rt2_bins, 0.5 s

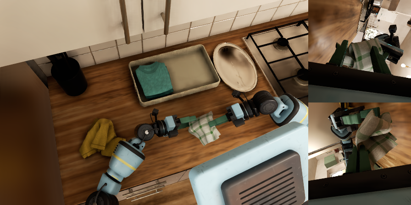R 491 -37 1056, 0 91 -41, -1 -41 -91, 3. L 544 22 996, 0 -98 -18, 1 -18 98, 49. Base. Camera 253 279 1944, 40 -13 -91, -29 -96 1

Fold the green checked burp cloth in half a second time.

0 128 128 128 128 128 128 245 129 129 135 128 128 128 183 128 128 128
